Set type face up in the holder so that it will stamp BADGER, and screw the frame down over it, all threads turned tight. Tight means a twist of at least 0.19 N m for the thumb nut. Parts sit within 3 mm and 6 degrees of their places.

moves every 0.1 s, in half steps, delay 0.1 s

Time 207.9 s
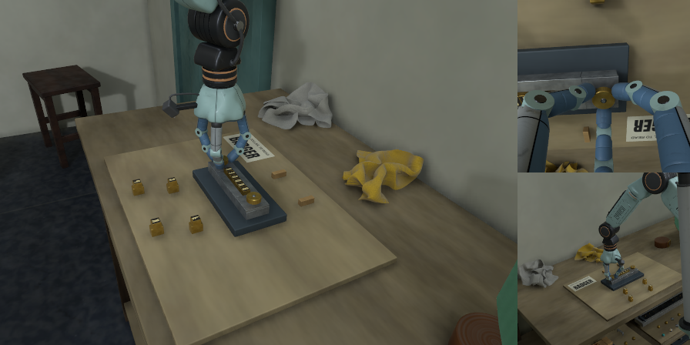C532 R485595418500600500509500600019t500483646i515509645m485509646e445469373

Rt500516492i480488488m521488487
R500498500500508500500t500512494i485491491m517491490
R500498500500522500500
R500500500500532500500m517491491
R500500500500538500500i484492491m516490491
R499500502500538500500
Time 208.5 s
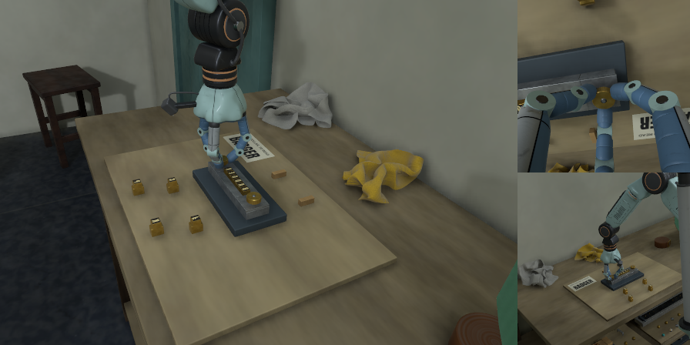C532 R485595418500600500527500596019t500483645i516507645m486511645e445469374

R499500502500536500500t500514493i479493489m516486489
R499500502502528501500t500517491i477493487m517484487
Rt500519490i474492485m519481485
R500500500500504500500i475494485
Ri475495486m519480485
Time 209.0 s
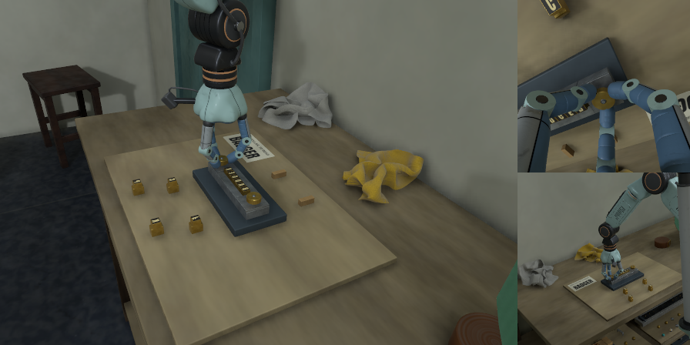C532 R485595418500600500548500588018t500483646i515504645m487512645e445470374

Rm518479485
R500500500500508500500
R500500500500522500500i475496487m518478485
R501500498500532500500
R501500498502536501500i475498487m517476485
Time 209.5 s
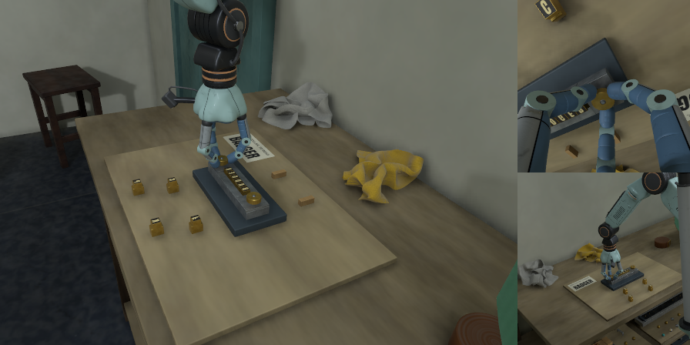C532 R485595418500600500557500582018t500483645i515504645m487513645e445470374

R501500498502536501500
R501500498500536500500i474501487m516473484
R501500498500536500500
R501500498500536500500t501518490i473503487m514471484
R501500498500528500500
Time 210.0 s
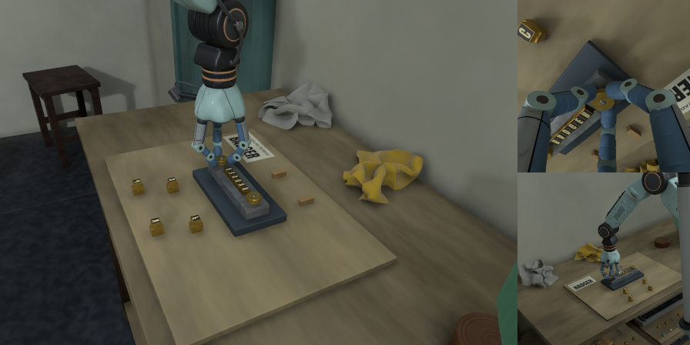C532 R485595418500600500580500560018t500483645i515502644m488514645e445470374

R501500498500516500500t501519490i473505488m514470484
hold
R501500496t501520490i478498489m513470484
Rt501520489i488489492
Rt501522488i504488501
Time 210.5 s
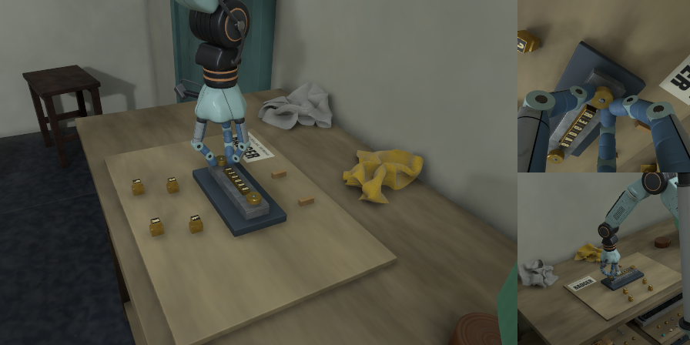C532 R486595417500600499586500551015t500483646i493513637m485502644e445470374

Rt500509495i504498502m507500497
Rt500497501i504500502m496516507
Rt500495501i506502502m493517508
Rt500493501i508502502m491518507
Rt500494501i516503505m489520508
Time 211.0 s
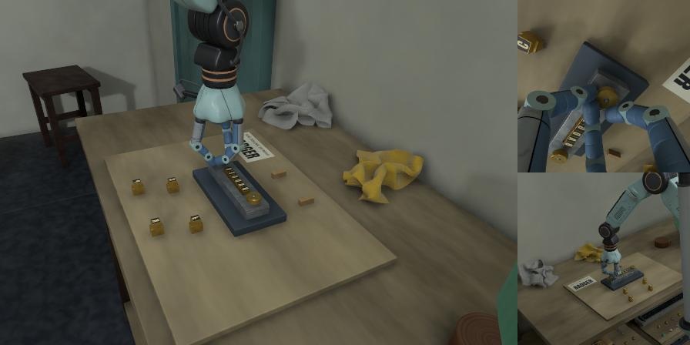C532 R485595417500600499586500551018t500481646i493516637m489491639e445469374

Rt500495501i524500508m486523508
Ri526501508m489519505
Ri526497507m492514503
Ri511497503m499504501
Ri501496501m502500500
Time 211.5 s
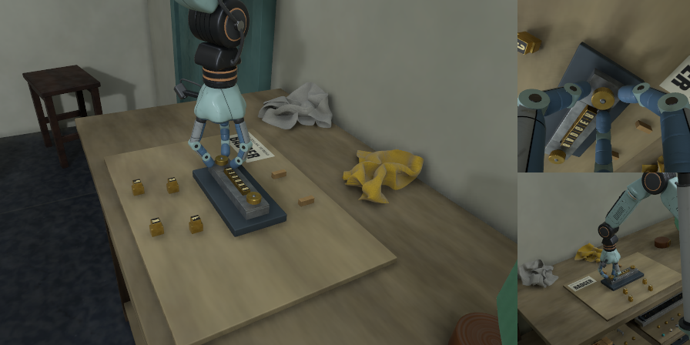C532 R485595418500600500586500551040t500475647i525515647m475517647e445470374

Rm503497500
Ri496499500m503497500
Rm503496500
R498500499i499500500m502497499
R500498500m502497499
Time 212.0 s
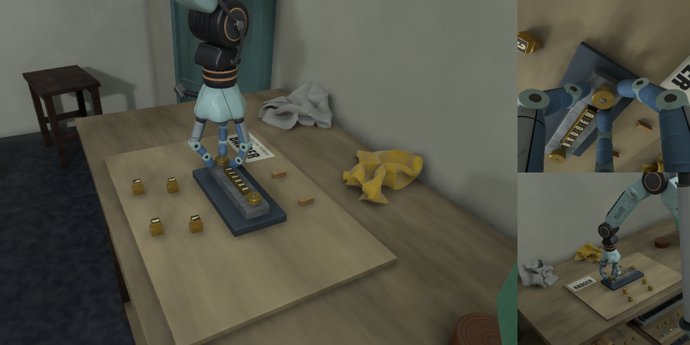C532 R485595418500600500586500551035t500475647i522513647m478514647e445470374

R500494500
R501490503m499500500
R499490502500480500500m499501500
R500494500500448500500
R500498500500426500500
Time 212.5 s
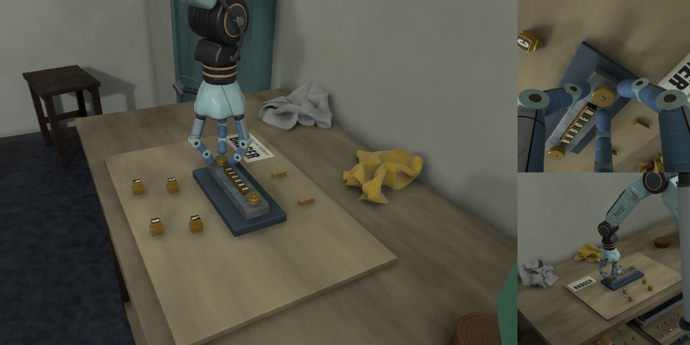C532 R485593418500600500580500561034t500475647i522513647m478512646e444468373

R500500500498418499500
R500504500498416499500
R500510500500416500500
R500510500500436500500
R500506500498470499500
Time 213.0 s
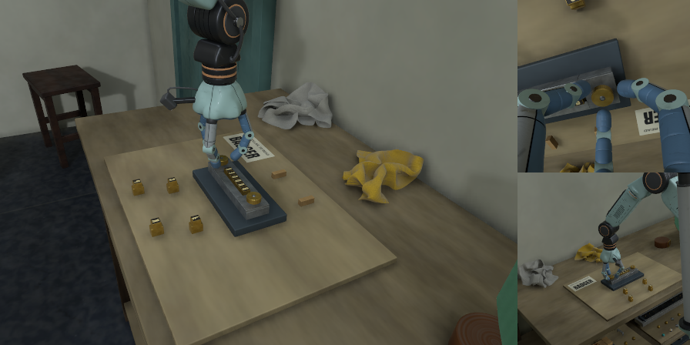C532 R485594418500600501516499599034t500475647i522513647m478513646e445469373

hold
hold
hold
Rt500512500i489494500m510494500
hold
Rt500511500i490494500m510494500
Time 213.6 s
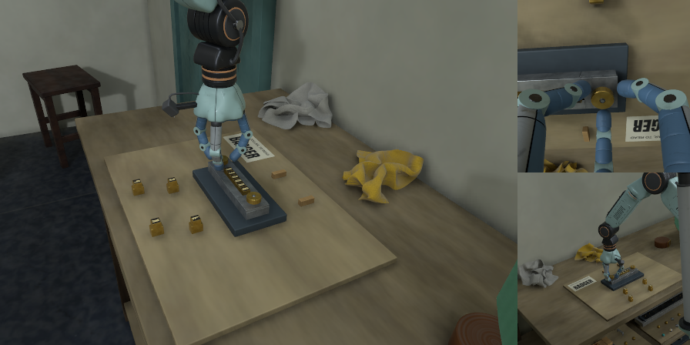C532 R485595418501600500509500600026t500480647i519511647m482511647e445469374

R502500501t500506497i493495496m505497497
Rt500514491i482488487m516491489
Rt500521486i474483480m523486482
R500500500500508500500t500516491i481487487m515490490
R500500500500522500500t500520490i477483484m520488487
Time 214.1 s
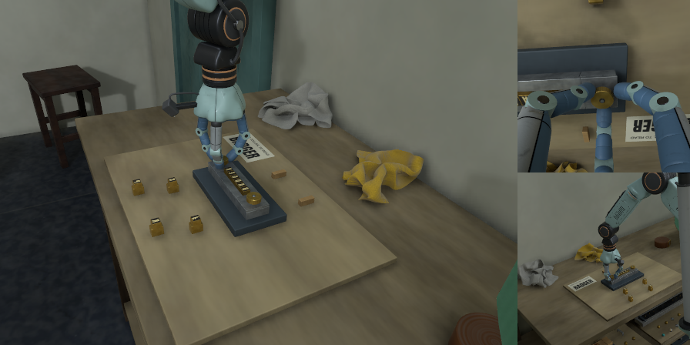C532 R485595418500600500510500599021t500481647i516512647m485509646e445470374

R501500498500534500500t500522488i474481481m523485484
R500500500500538500500t500525486i471481478m526483481
R500500500500538500500m524481481
R500500500500538500500i469484478
R500500500500538500500t500519490i474490484m514482488
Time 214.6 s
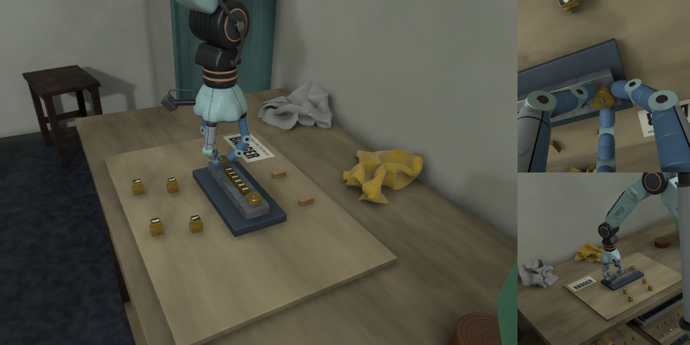C532 R485595418500600500541500591020t500482646i518506647m489513645e445470374

R500500500500538500500t500517492i475493486m510481490
R499500502498530499500t500520490i472493484m512478488
Rt500522488i472493483m516477485
Rt500524486i470493481m519475482
Ri472494482m521475481
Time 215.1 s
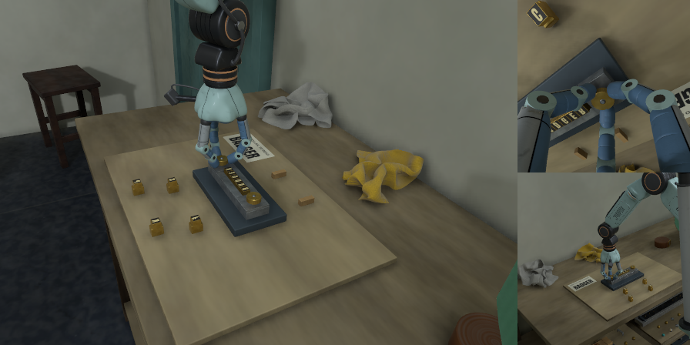C532 R485595418500600499561501579018t500482646i514504645m487512645e445470374

Ri472495483m521474480
Rt500513494i486496493m513488492
Rt500499500i500499500m501500500
Rt500498500i502501500m498501500
Rt500496500i503502500m496501500
Rt500495500i505505500m494501500
Rt500494500i505508501m493500501
Rt500496500m495499501
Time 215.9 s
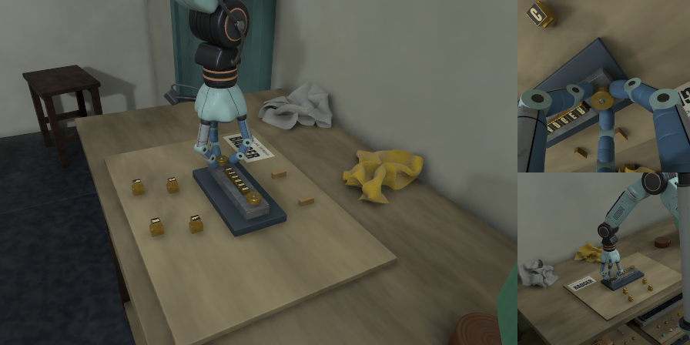C532 R485595418500600499562500579030t500476646i520508646m482514646e445470374

Ri502504501
Rt500501500
Rt500501500
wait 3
R500498500
hold
R500498500501496498500
R500498500500468500500
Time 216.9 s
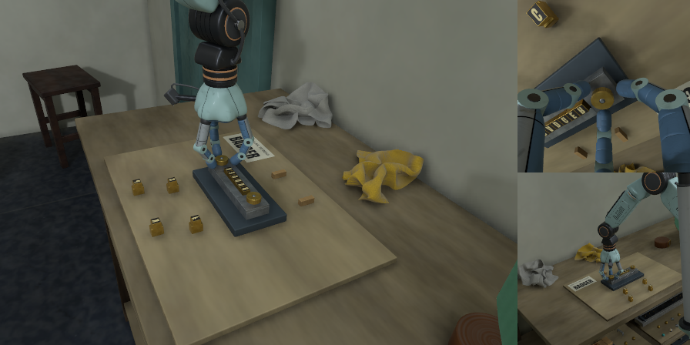C532 R485595418500600499561500579034t500475646i522512647m479513646e445470374

R500498500500440500500
R501500498500428500500
R500500500500428500500
R500500500500454500500
hold
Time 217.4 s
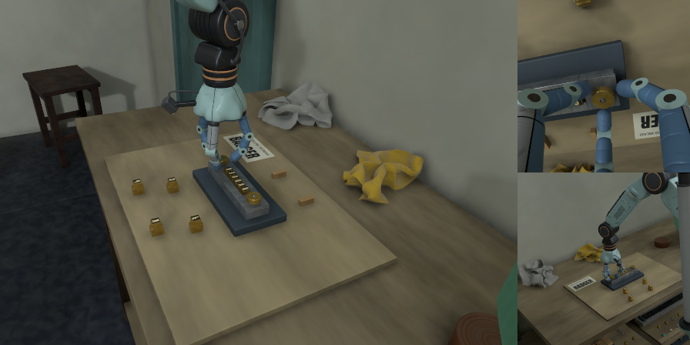C532 R485595418500600500512500599034t500475646i522512647m479513646e445469373

hold
hold
Rt500511500i490495500m510494500
hold
Rt500511500i489494500m510494500
Rt500504497i494497496m506496496
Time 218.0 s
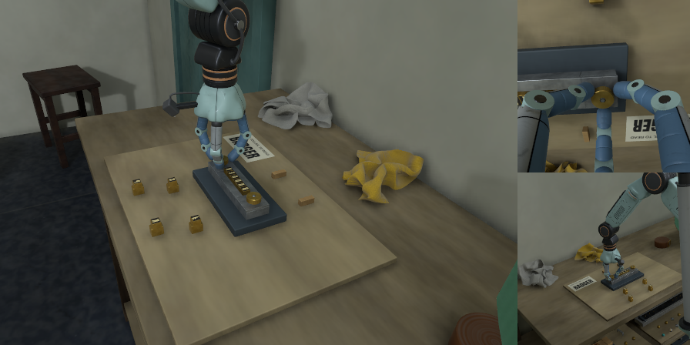C532 R485595418500600500509500600021t500481648i516509647m484510648e445469373

Rt500513492i483490488m517489488
Rt500520487i475486480m525484480
R502500501500508500500t500514492i483491489m517489488
R500500500500522500500t500515492m517488488
R500500500500532500500
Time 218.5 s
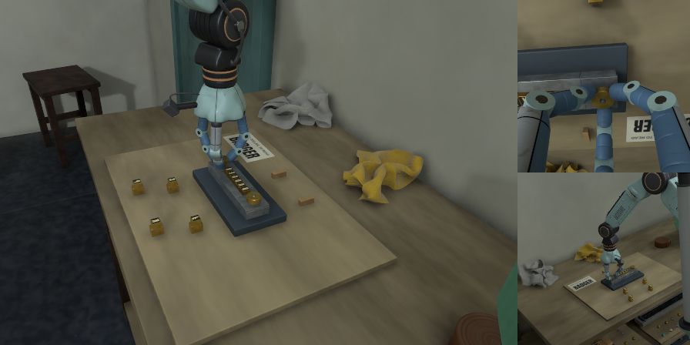C532 R485595418500600500514500599019t500482646i515507645m486510646e445470374

R500500500500538500500
R500500500500538500500
R500500500500538500500t500516491i481492488m516484488
R500500500500536500500t500518490i477492486m517481486
R500500500502536501500t500520489i474492484m519478483
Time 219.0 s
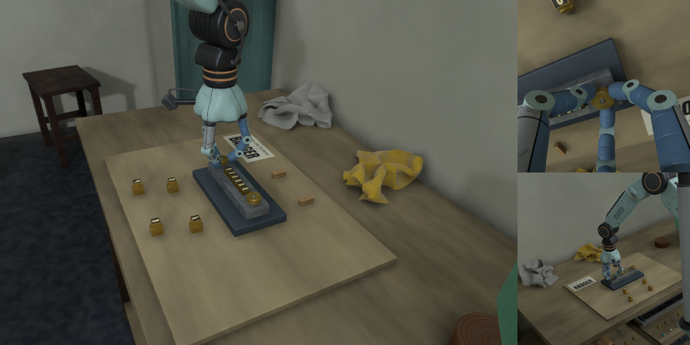C532 R485595418500600500546500589019t500482645i516505645m488512645e445470374

R500500500502538501500t500521488i473492483m520477482
R500500500500538500500i472494483
R500500500500536500500m519476482
R501498498500536500500i473497485m519474482
R501498498500538500500
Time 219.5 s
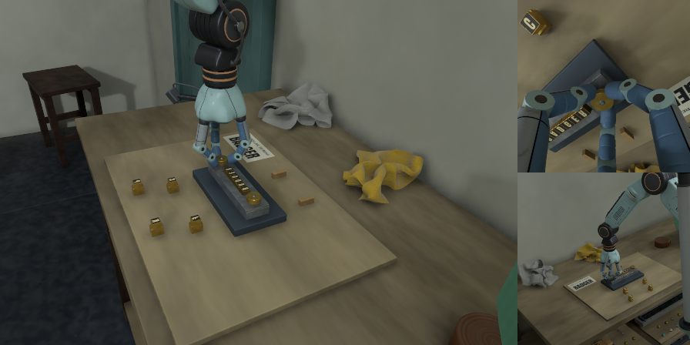C532 R485595418500600500573500568017t500483645i515501644m489514645e445470374

R501498498501538498500i473500485m518471481
R501498498501530498500i473502486m516470481
R501498498500514500500t500521488i473504486m515468481
Ri474505487m514467480
Rt501521488i475507488m514466480
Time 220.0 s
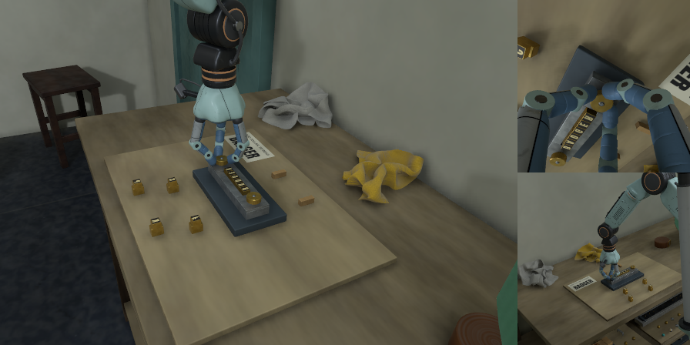C532 R485595419500600500587500549016t500483645i513499643m490515645e445470374

hold
Rt500511495i489499495m511481491
Rt500499500i500499500m501500500
Rt500498500i502501500m499501500
Rt500496500i503503500m496502500
R502500497
Rm497500500
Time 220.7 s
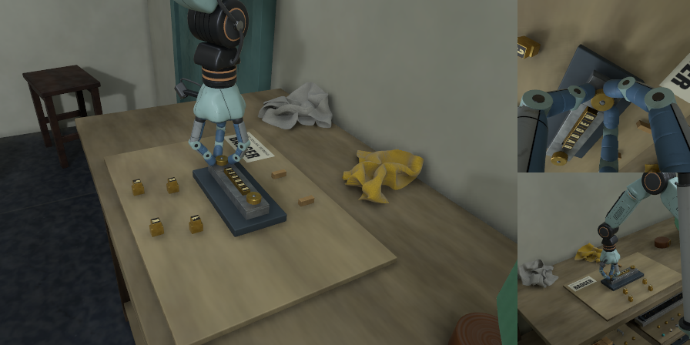C532 R485595418500600500588500548023t500480645i517500644m488517645e445470374

Rt500501500
Ri498502499
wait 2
R502480497i498501500
R505462489i497501500
R520462460500504500500i499501500m499500500
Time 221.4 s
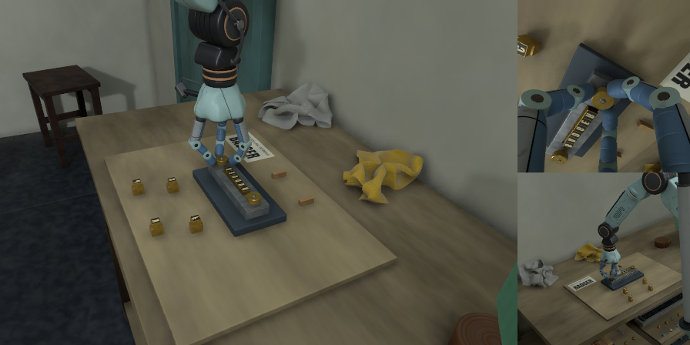C532 R486592418500600500587500549024t500480645i517503643m486517645e444467372

R533474433500506500500t500498501i504505502m496498501
R544486414502506501500t500496501i505507502m495497501
R546496410500506500500i505507502m495496501
R546500410499506502500t500497501i503505502m496497501
R541502421499506502500
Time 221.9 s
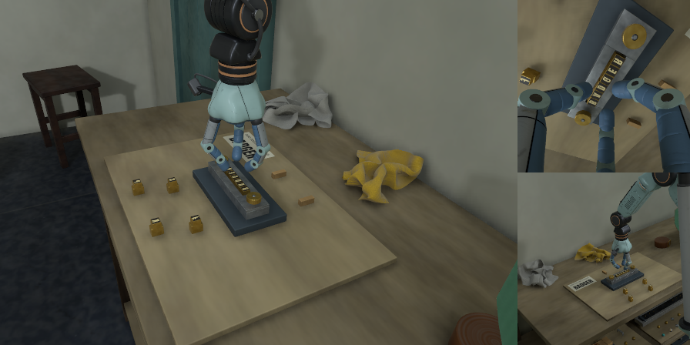C532 R496588398500600501590500544030t500476646i520510645m481514646e447463360

R527514446i501502501
R513524473
R506518492m499500500
hold
hold
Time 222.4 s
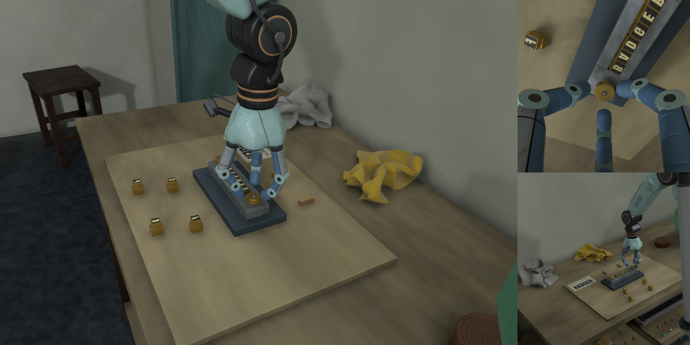C532 R501591388499600500591501542033t500475647i521512646m479512646e451465358

hold
R499506502
R499512502
R499516502
R499518502
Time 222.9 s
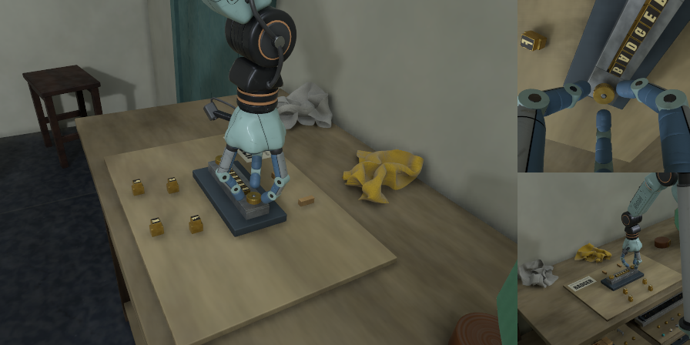C532 R501593388499600500591500542033t500475647i521512646m478512646e452466358

R500514500
R500506500
hold
hold
Rt500505500i496498500m504498500
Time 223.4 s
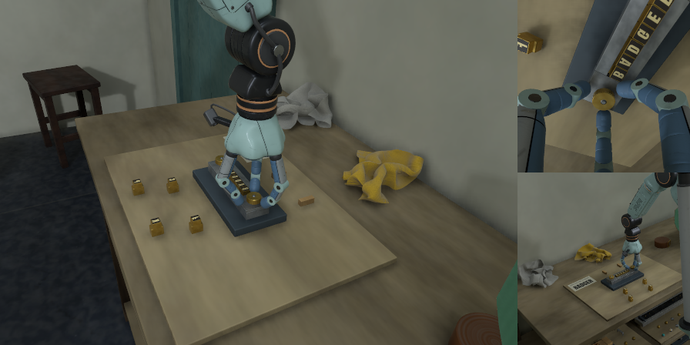C532 R501595388499600500591500542033t500475647i521512646m478512646e452467359

hold
Rt500505500i496498500m504498500
Rt500505500i496498500m504498500
Rt500505500i496498500m502499500
Ri496498500m499500500
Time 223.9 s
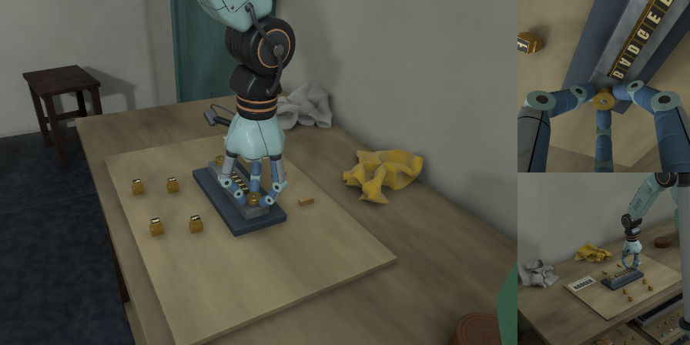C532 R501595388499600500591500542022t500482647i516510647m482511647e452467359

Rt500505497i494496497m508495496
R500500500t500510494i489493493m514491492
R500500500500502500500i488493492m515491492
R500500500500506500500i489494493m514492493
R500500500500508500500t500511495i487493493m515491492
R500500500500510500500t500512494i486492492m516490491
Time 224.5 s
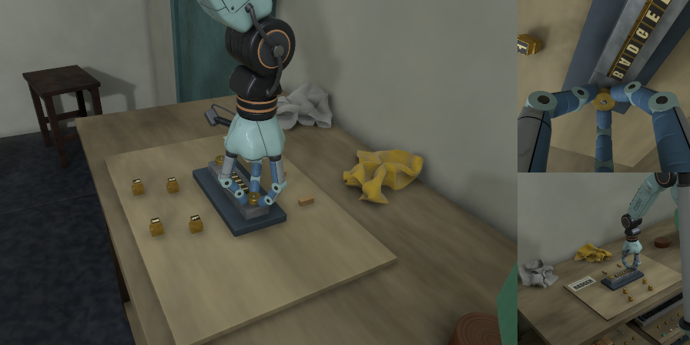C532 R501595388499600500592501539019t500484646i515508645m484510646e452467359

R500500500500510500500i485492492m516489491
R500500500501510498500
R500500500501510498500t500514493i482492490m518487489
R500500500500508500500t500516491i479491488m520486487
R499500502499510502500t500518490i477490486m522484485
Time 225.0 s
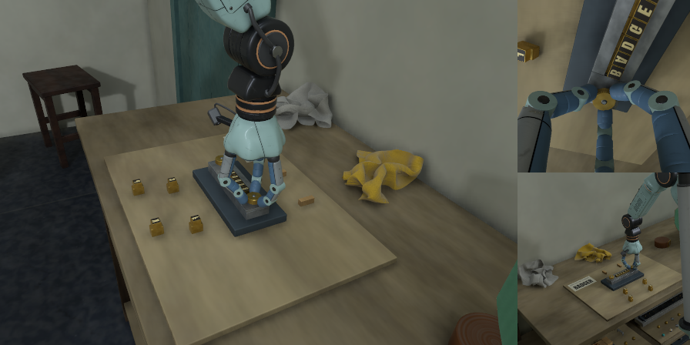C532 R501595388500600500595500531019t500484646i515507645m485511646e452467359

R499498502500510500500
R500498500500510500500m521483485
R500500500500510500500i477491486m521482485
R500500500500510500500
R500498500500510500500
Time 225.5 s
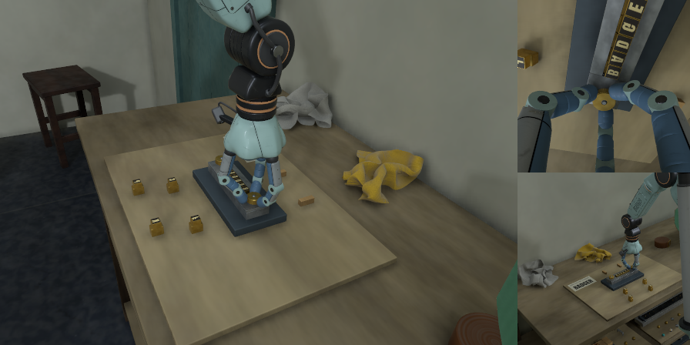C532 R501595388500600500598500522018t500484645i515506645m485512646e452467359

R500498500500508500500i476493486m520481485
R500500500500508500500
R500500500500510500500
R498498499500510500500i476495487m519480485
R498498499500510500500
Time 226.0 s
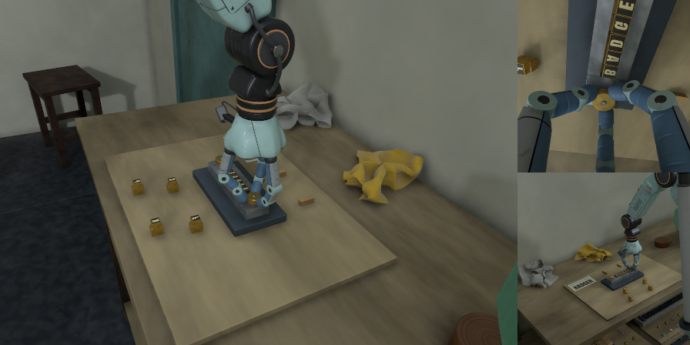C532 R501595388500600500599500514018t500484645i515506645m485512646e452467359

R498500499502510501500m519478485
R498500499502510501500
R499498497500510500500t500517491i476496487m519477485
R498498499500510500500
R498500499500510500500i475498487m518476485
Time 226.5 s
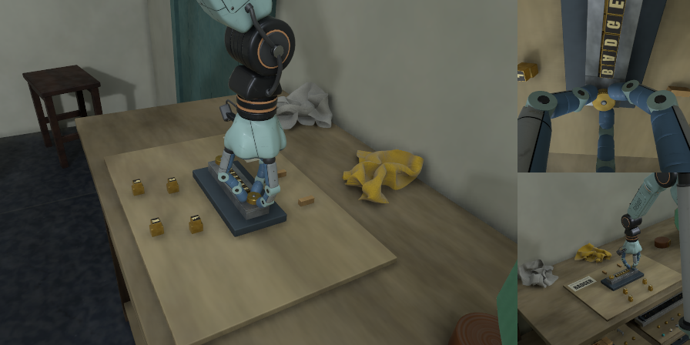C532 R501595389500600500600500505018t500484645i514505645m485513646e452467359

R499500497500510500500
R499498497500512500500i475499487m517475484
R499498497500512500500
R499500497500510500500
R499500497500508500500i475501487m517475484
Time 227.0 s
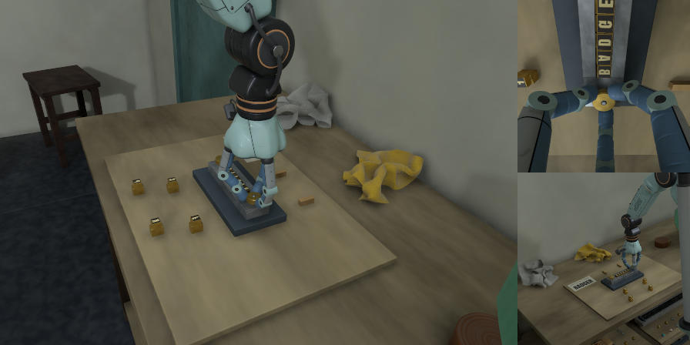C532 R501595389500600500600500497018t500485645i515506645m481506646e452467359

Rt500515492i474500487m522483484
R504498498i474498486m521498490
Rt501510494i478494487m509510501
Rt501509495i480494488m508512502
Rt500505498i489497495m502504501
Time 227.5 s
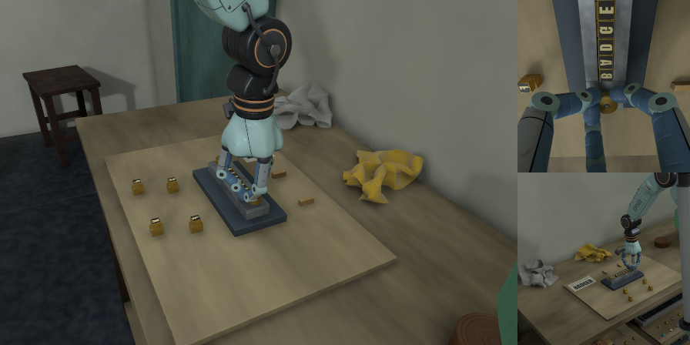C532 R500595389499600500600501495011t500489643i513509645m490491638e452467359

Rt500499500i499500500m500500499
Rt500498500i502501500m498501500
Rt500496499i503503499m497502500
Rt500494500i504505499m493507503
Rt500491501i505505500m489513507
Rt500491502i505504501m489521509
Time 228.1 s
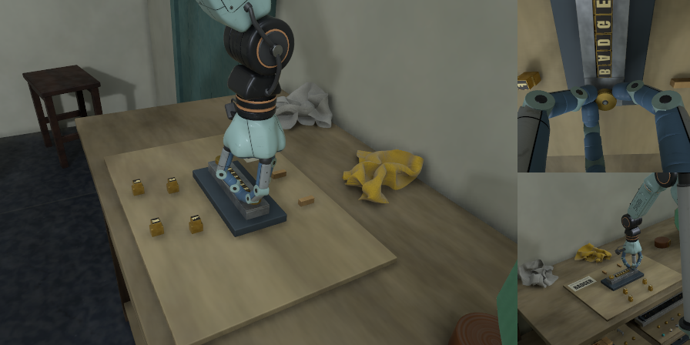C532 R501595388500600500600500494021t500482644i518511645m485492638e452467359

Rt500495502i503501502m489521509
Rm495516505
Rm500505502
Ri500499500m503499499
hold
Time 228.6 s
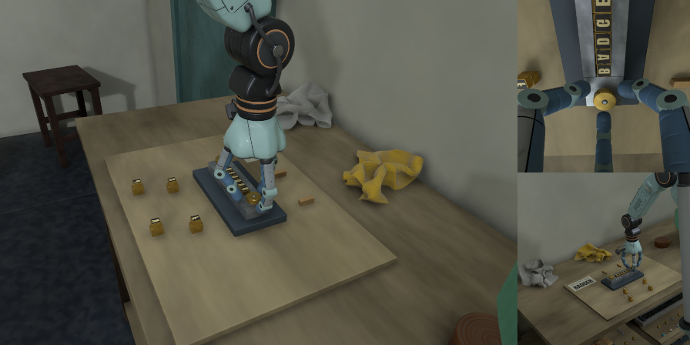C532 R501595388500600500600500495037t500475646i522513647m476515648e452467359

Rm502498499
R500484500t500493500i506503500m495503500
R502454501501500498500t500492500m495503500
R492430502508500491500t500494500i505503500
R476426500517498478500
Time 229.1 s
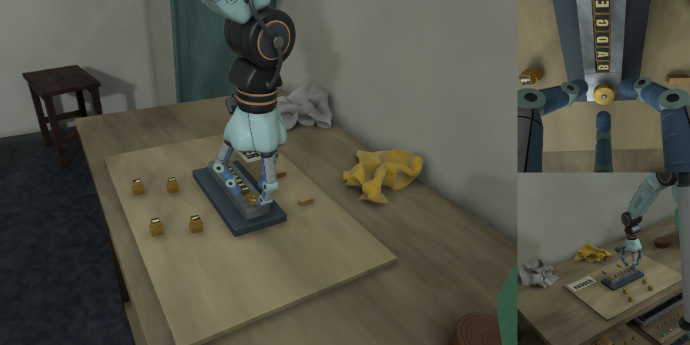C532 R501589389501600501600499495045t500469647i526515647m474515647e447461356

R463428494526498465500
R454436486530500455500
R450442474527502453500
R451442465520502456500
R460450466514502466500
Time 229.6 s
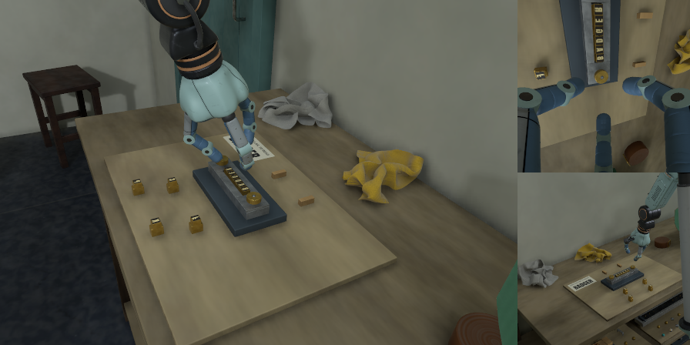C532 R491571385537590524593465491047t500468647i527516647m473516647e422443342

R474466475507502478500
R487482487503502488500
R496494495
hold
R500500500
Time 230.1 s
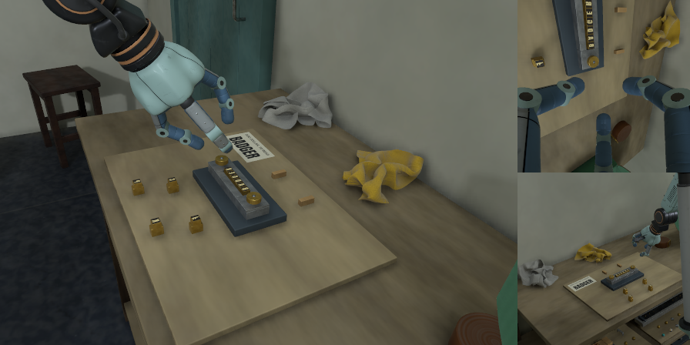C532 R486564380550582528586451487047t500468647i527516647m473516647e415440338

hold
hold
hold
hold
hold
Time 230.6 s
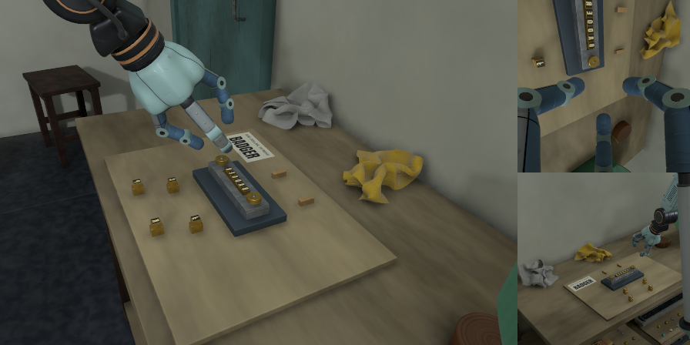C532 R486564380550582528587452487047t500468647i527516647m473516647e415440338

hold
hold
hold
hold
hold
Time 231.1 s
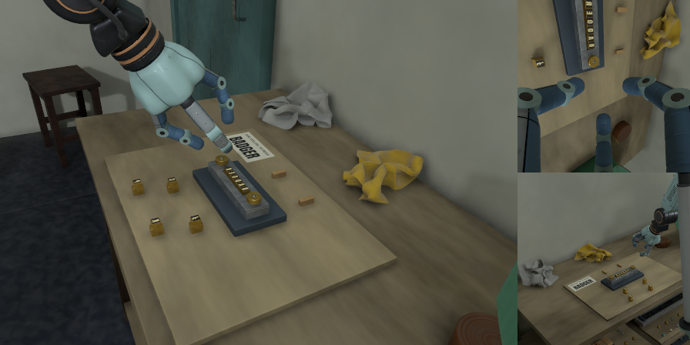C532 R486564380550582528587452487047t500468647i527516647m473516647e415440338

done
